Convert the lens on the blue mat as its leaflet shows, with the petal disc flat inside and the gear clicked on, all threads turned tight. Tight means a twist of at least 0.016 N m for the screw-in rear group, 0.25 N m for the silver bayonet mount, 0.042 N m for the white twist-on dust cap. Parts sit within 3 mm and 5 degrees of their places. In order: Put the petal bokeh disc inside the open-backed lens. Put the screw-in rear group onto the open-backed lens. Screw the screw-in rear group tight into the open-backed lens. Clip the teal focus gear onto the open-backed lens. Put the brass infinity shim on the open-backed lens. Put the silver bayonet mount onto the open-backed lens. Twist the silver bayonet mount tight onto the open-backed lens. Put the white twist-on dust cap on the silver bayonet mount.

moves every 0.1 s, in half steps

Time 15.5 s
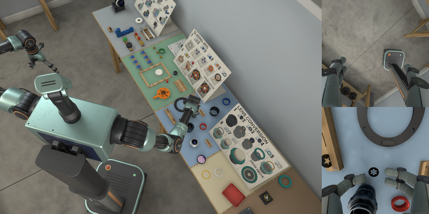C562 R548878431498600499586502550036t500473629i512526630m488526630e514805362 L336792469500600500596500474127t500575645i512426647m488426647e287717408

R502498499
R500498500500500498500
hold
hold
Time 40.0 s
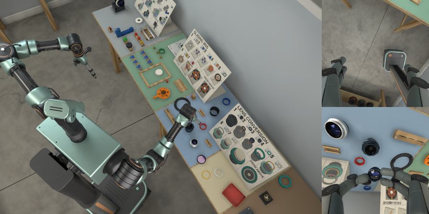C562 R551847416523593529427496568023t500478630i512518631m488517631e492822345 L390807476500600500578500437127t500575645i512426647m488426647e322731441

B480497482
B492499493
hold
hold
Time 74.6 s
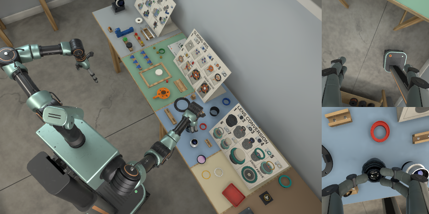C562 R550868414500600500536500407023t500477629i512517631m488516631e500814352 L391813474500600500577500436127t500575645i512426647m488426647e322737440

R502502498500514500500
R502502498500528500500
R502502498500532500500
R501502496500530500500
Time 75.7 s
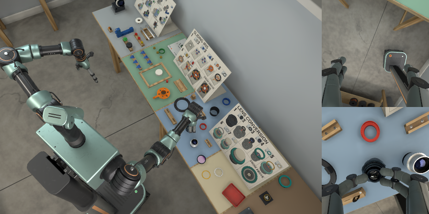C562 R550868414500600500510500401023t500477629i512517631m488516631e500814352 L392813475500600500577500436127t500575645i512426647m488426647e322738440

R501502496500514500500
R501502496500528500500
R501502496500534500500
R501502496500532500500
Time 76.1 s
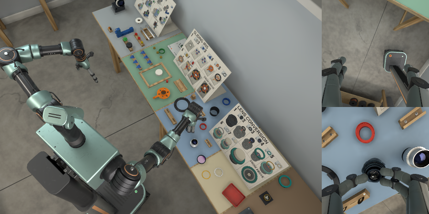C562 R550868414501600500493500400023t500477630i512517631m488516631e500815352 L392813475500600500577500436127t500575645i512426647m488426647e322738440

R501502496500520500500
hold
hold
hold
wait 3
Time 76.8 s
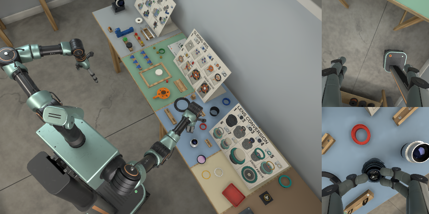C562 R550868414501600500484500401023t500477630i512517631m488516631e500815352 L392813475500600500577500436127t500575645i512426647m488426647e322738440

R501502496500514500500i500489494
R499502496500528500500
R499502496500532500500
R499502496500532502500
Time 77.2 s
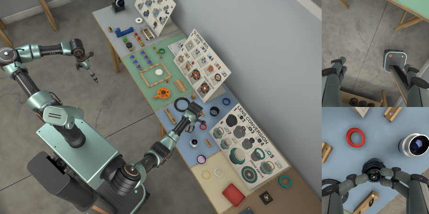C562 R550868414501600500465501406023t500477630i512517631m488516631e500815352 L392813475500600500577500436127t500575645i512426647m488426647e322738440

R499502496500520502500t500509496i500490494m500492496
Rt500510496i500489494
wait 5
Rt500505498i500494497m500496498
Rt500499500i500499500m500499500
Rt500498500i500501500m500502500
Rt500497500i500503500m500503500
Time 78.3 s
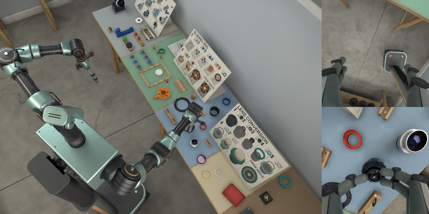C562 R550868414500600500459500409025t500475629i512518631m488517631e500815352 L392813475500600500577500436127t500575645i512426647m488426647e322738440

Rt500496500i500505500m500505500
Rt500496500i500508500m500509500
Rt500497501m500509500
Ri500506500m500508500
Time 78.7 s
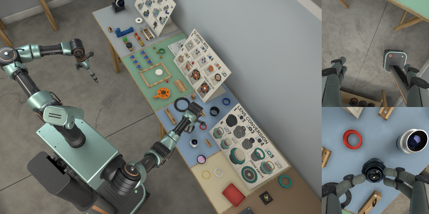C562 R550868414500600500459500409036t500472629i512525630m488525630e500815352 L392813475500600500577500436127t500575645i512426647m488426647e322738440

Ri500503500m500503500
Ri500500501m500499500
R500498498500484500500t500500501i500498500
R502494498500458500500
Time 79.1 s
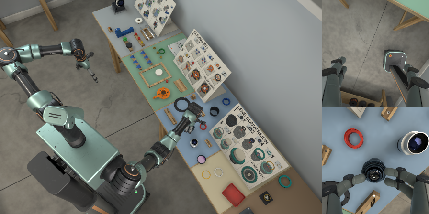C562 R550868414500600500468500405037t500471630i512525631m488525630e500815352 L392813475500600500577500436127t500575645i512426647m488426647e322738440

R502492498500434500500
R502494498500416500500t500502500
R499498496500408500500t500503499
R499498496500406500500
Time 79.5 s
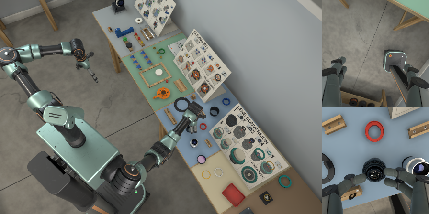C562 R550868414500600500530500405034t500473630i512525630m488525630e500814352 L392813475500600500577500436127t500575645i512426647m488426647e322738440

R502498498502406500500
R502498498502406500500
R502500498500414500500
R500500498500424500500
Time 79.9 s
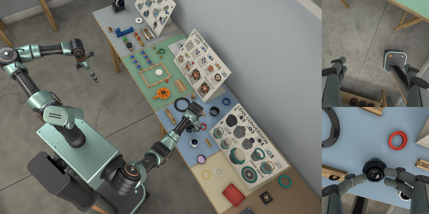C562 R550868414500600500583500445034t500474629i512525630m488525630e500814352 L392813475500600500577500436127t500575645i512426647m488426647e322738440

R500498498500446500500
R500498498500476500500
hold
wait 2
Rt500504500i500495500m500495500
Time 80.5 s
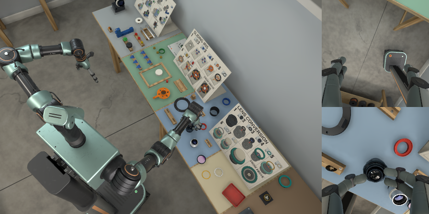C562 R550868414500600500592500460034t500474629i512525630m488525630e500814352 L392813475500600500577500436127t500575645i512426647m488426647e322738440

R501498496
Rt500504500i500495500m500495500
Rt500503500i500495500m500495500
Rt500498500i500495500m500495500
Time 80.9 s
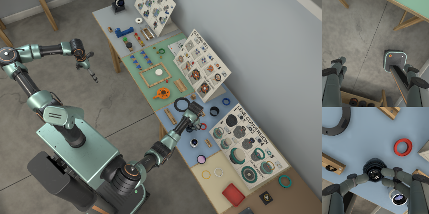C562 R550868414500600500592500460024t500478630i512519631m488519630e500814352 L392813475500600500577500436127t500575645i512426647m488426647e322738440

Ri500499500m500495500
Rt500501499i500499499m500499499
Rt500507497i500497498m500498498
Rt500508497i500495497m500496497
hold
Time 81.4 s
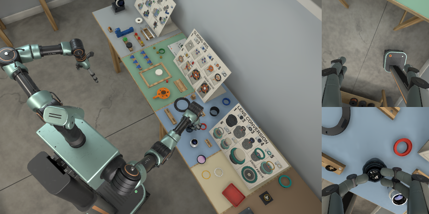C562 R550868414500600500592500460023t500478629i512518630m488518630e500814352 L392813475500600500577500436127t500575645i512426647m488426647e322738440

Rt500507497i500493497m500494497
Rm500493497
Rt500508497
R500502498i500492497
R499504496500516500500
R499504496500544500500t500509497m500492497
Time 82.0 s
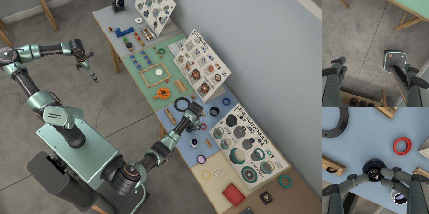C562 R550868414500600500587500452023t500478629i512518631m488518630e500814352 L392813474500600500577500436127t500575645i512426647m488426647e322738440

R499506496500564500500t500510496i500491496m500492496
R501506496500568500500m500491496
R501506496500554500500i500490496
R499506496500528500500
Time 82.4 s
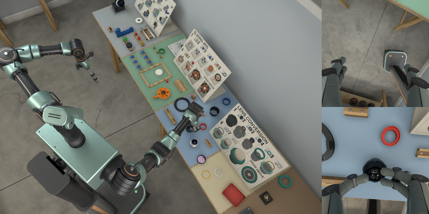C562 R550868414501600501560500420023t500478629i512518631m488518631e500814352 L391813475500600500577500436127t500575645i512426647m488426647e322738440

hold
hold
hold
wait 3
R499506494498514500500
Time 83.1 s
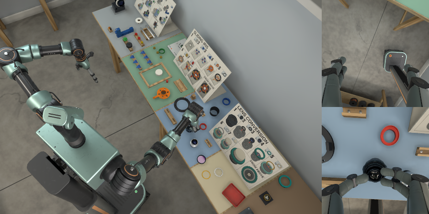C562 R550868414501600501559500419023t500478629i512518631m488518631e500814352 L392813474500600500577500436127t500575645i512426647m488426647e322738440

R499506494498530500500
R499506496500536502500
R499508496500532502500
R501508494498520500500
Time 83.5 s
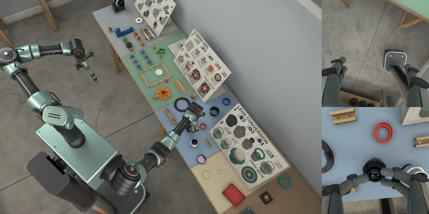C562 R550868414500600501540501408023t500478629i512518631m488518631e500814352 L391813474500600500577500436127t500575645i512426647m488426647e322738440

hold
hold
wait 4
R499504496t500505498i500495497m500496498
R499498496t500499500i500499500m500499500
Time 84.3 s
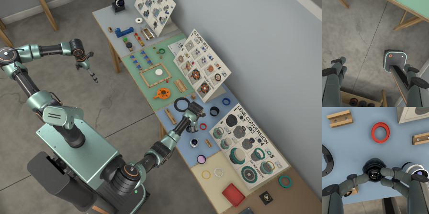C562 R550868414500600500536500407023t500478629i512518631m488518631e500814352 L391813474500600500577500436127t500575645i512426647m488426647e322737440

R499478496t500498500i500502500m500502500
R499460496t500497500i500503500m500503500
R498460498t500494500i500508500m500509500
R497474496t500497500
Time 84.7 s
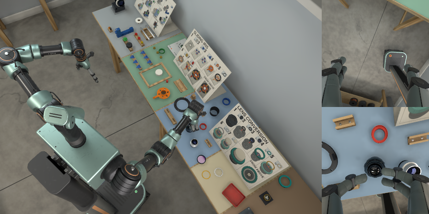C562 R550862414500600500536500407030t500474629i512522631m488521631e500814352 L392813475500600500577500436127t500575645i512426647m488426647e322738440

R499486496m500505500
hold
hold
hold
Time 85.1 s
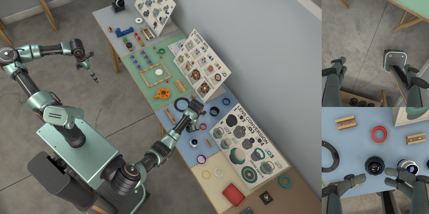C562 R550860414500600500536500407036t500473629i512526631m488526631e500814352 L392813475500600500577500436127t500575645i512426647m488426647e322738440

R512492475502496500500t500497501i500503500m500503500
R525488450504492501500t500492504i500511507m500512507
R538484423507486503500t500487512i500519516m500520516
R547480405509482502500t500483515i500517514
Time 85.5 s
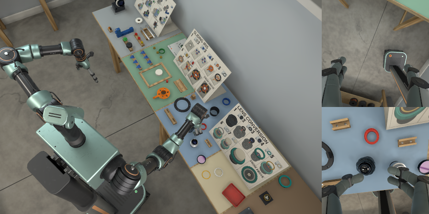C562 R555858405500600503542502409055t500465635i512537639m488538639e504817345 L392813475500600500577500436127t500575645i512426647m488426647e322738440

R553478392509482502500i500509507m500509507
R553476392507482505500i500503502
R553476394507480505500
R553476394509480502500
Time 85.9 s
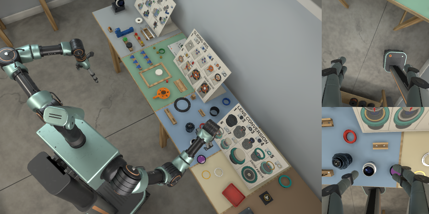C562 R566853382497600508554509417077t500452646i512547647m488547646e515819323 L392813474500600500577500436127t500575645i512426647m488426647e322738440

R555476392509480502500t500500499
R555476392509480502500
R554476390509480502500t500499500
R552476390511482502500
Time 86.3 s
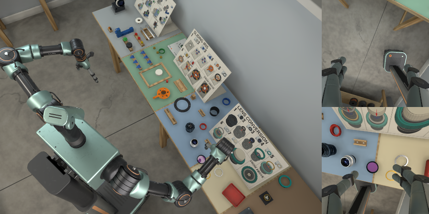C562 R578848358494599514567515427078t500452645i512547647m488547646e526811298 L392813474500600500577500436127t500575645i512426647m488426647e322738440

R551476396510482500500
R551476396508480500500
R551476395508480500500
R551476393510482500500
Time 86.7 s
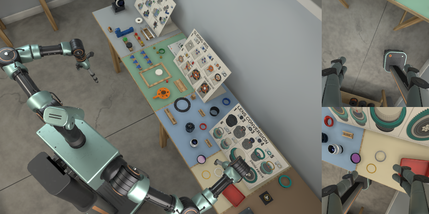C562 R590843336491598520576520439078t500452645i512547647m488547646e531797279 L392813474500600500577500436127t500575645i512426647m488426647e322738440

R551476395510482500500
R548476401508482500500
R538480421506486499500
R528486442506490499500
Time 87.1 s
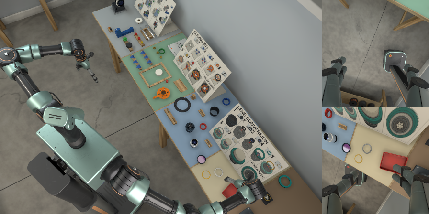C562 R600839316488596525583524450078t500452645i512547647m488547646e533787273 L392813474500600500577500436127t500575645i512426647m488426647e322737440

R517490460504492499500
R508494478
R502496489
hold
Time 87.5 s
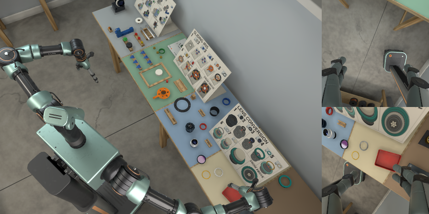C562 R603838310487596526585525454078t500452645i512547647m488547646e534785273 L392813474500600500577500436127t500575645i512426647m488426647e322737440

hold
hold
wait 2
R496498501
hold
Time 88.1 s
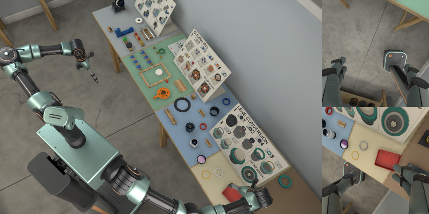C562 R603838310487596526585524453078t500452645i512547647m488547646e534785273 L392813474500600500577500436127t500575645i512426647m488426647e322737440

R496498501
hold
hold
hold
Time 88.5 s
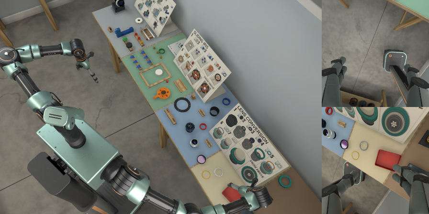C562 R603838310487596526585524453078t500452645i512547647m488547646e534785273 L392813474500600500577500436127t500575645i512426647m488426647e322737440

B501495502
B502486505
R499500496500498500500 B503475509
B504466513
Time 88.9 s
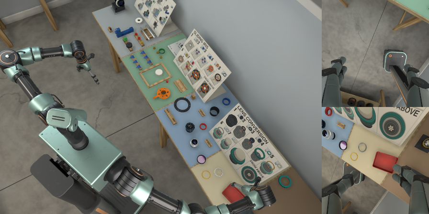C562 R609837310487596525586524456078t500452645i512547647m488547646e540785272 L394813471500600499578499437127t500575645i512426647m488426647e325737435

B505458516
B506450519
R502500498 B507445521
B508439523
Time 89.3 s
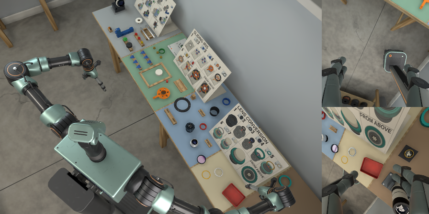C562 R629837310485596525589524461078t500452645i512547647m488547646e561785268 L406813457500600500581500442127t500575645i512426647m488426647e337737419

B509435525
B510434526
B510434526
B509432526
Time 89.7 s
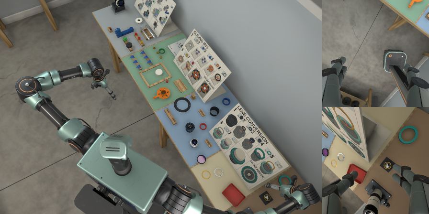C562 R656838312483596523592524468078t500452645i512547647m488547646e590785265 L422813441500600500586500449127t500575645i512426647m488426647e356737398

B508435525
B508440523
B508447520
B506453518
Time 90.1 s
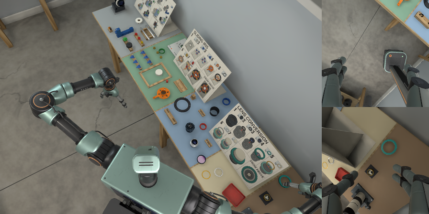C562 R679838315481596522593525474078t500452645i512547647m488547646e617785264 L437812428500600500589500455127t500575645i512426647m488426647e374737380

B505461515
B504469512
B503480508
B501489504
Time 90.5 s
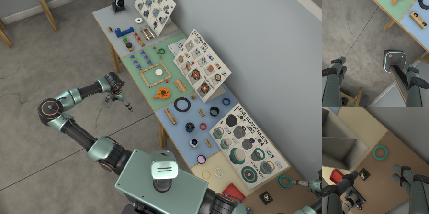C562 R690838317480596522594525477078t500452645i512547647m488547646e631785264 L444812422500600500591500457127t500575645i512426647m488426647e384738371

hold
hold
hold
hold
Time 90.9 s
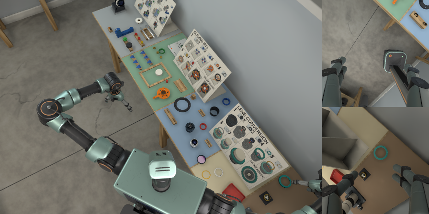C562 R689837317481596521594524477078t500452645i512547647m488547646e632785264 L443813422500600500591500458127t500575645i512426647m488426647e384738371

hold
hold
hold
hold
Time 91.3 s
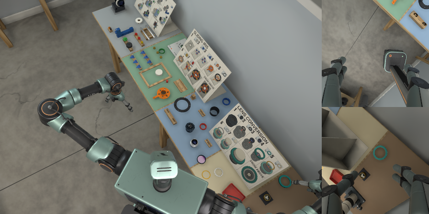C562 R689838317481596522594524477078t500452645i512547647m488547646e632785264 L443813422500600500590500457127t500575645i512426647m488426647e385737371

hold
R496516506498496494500
R495542516499492488500
R494566526497488484500
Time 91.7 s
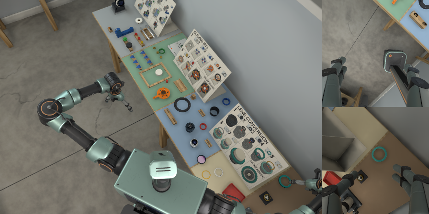C562 R689844320485597520596518481078t500452645i512547647m488547646e631788264 L443813422500600500591500457127t500575645i512426647m488426647e385737371

R494582532495486480500
R491588539494484477500
R489582539491484479500
R490568533493486485500
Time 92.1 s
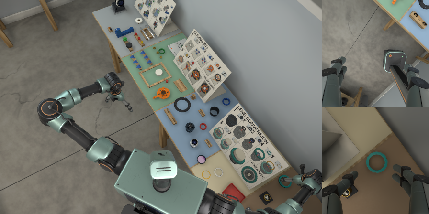C562 R688863328498599514600503492078t500452645i512547647m488547646e626799271 L443813422500600500591500457127t500575645i512426647m488426647e385737371

R492554524495490490500
R497534510
R498520500
hold
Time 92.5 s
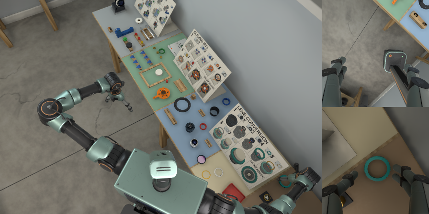C562 R687870330500599512600500495078t500452645i512547647m488547646e624804276 L443813422500600500591500457127t500575645i512426647m488426647e384738371

R498500498
hold
hold
hold
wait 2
